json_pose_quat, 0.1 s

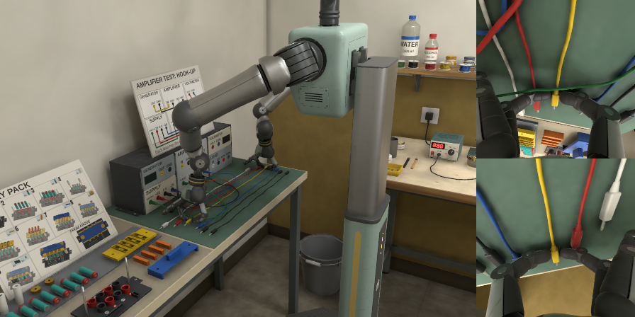R 447 -347 2, 11 -26 -96, 99 -8 13, 13, tips 0 -16 128, 23 102 129, 0 15 131, -23 101 131. L 479 244 1, 9 25 -96, -99 -5 -10, 12, tips 0 15 127, 23 -102 130, 0 -15 130, -23 -103 129. Base. Camera -407 1434 815, 46 -81 -36, -88 -48 -3
{"right": {"position": [0.447, -0.347, 0.002], "rotation": [0.134, 0.734, 0.664, -0.050], "gripper": 0.013, "thumb": [0.000, -0.016, 0.128], "index": [0.023, 0.102, 0.129], "middle": [0.000, 0.015, 0.131], "ring": [-0.023, 0.101, 0.131]}, "left": {"position": [0.479, 0.244, 0.001], "rotation": [0.124, -0.723, 0.678, 0.056], "gripper": 0.012, "thumb": [0.000, 0.015, 0.127], "index": [0.023, -0.102, 0.130], "middle": [0.000, -0.015, 0.130], "ring": [-0.023, -0.103, 0.129]}, "base": [0.000, 0.000, 0.000]}

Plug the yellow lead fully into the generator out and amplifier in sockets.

{"right": {"position": [0.447, -0.347, -0.001], "gripper": 0.008, "thumb": [0.000, -0.012, 0.129], "index": [0.023, 0.102, 0.130], "middle": [0.000, 0.011, 0.131], "ring": [-0.023, 0.103, 0.129]}, "left": {"position": [0.479, 0.248, -0.002], "rotation": [0.124, -0.723, 0.677, 0.056], "gripper": 0.009, "thumb": [0.000, 0.013, 0.129], "index": [0.023, -0.103, 0.129], "middle": [0.000, -0.011, 0.130]}}
